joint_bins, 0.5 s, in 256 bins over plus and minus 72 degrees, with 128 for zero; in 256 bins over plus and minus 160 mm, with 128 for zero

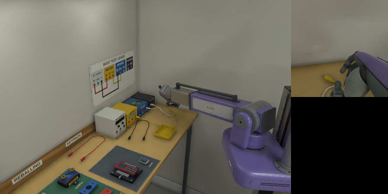R joints 51 81 150 -43 -70 121, 392 -622 61, 21 -37 -91, -88 -47 -1, 7, tips 18 29 104, 18 67 105, 6 36 87, -9 31 78, -18 32 70. Torso joints 689. Base. Camera 442 953 845, 8 -91 -41, -100 -9 0

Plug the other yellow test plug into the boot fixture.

130 126 136 127 128 130 20 128 128 128 128 128 128 128 128 128 128 128 128 128 128 128 128 128 128 128
